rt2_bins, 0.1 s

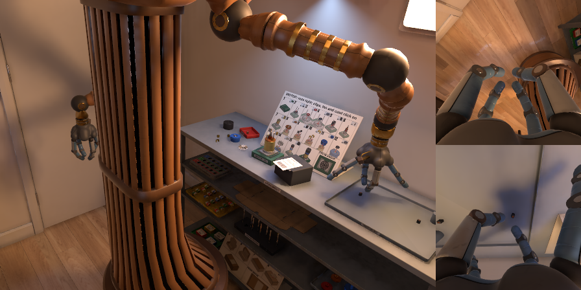R 564 -575 865, 0 0 -100, 73 68 0, 26, tips 0 -23 179, 144 0 159, 0 23 179, -145 0 159. L -114 558 702, 0 0 -100, 99 17 0, 30, tips 0 25 179, 24 0 179, 0 -25 179, -25 0 179. Base. Camera -652 -1023 1589, 60 66 -45, 76 -65 5

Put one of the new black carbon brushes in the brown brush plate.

0 128 128 128 128 128 127 219 128 128 128 128 128 128 128 128 128 127 128 127 128 128 128 128 128 128 216 128 128 128 128 128 128 128 128 128 128 128 128 128 128 128
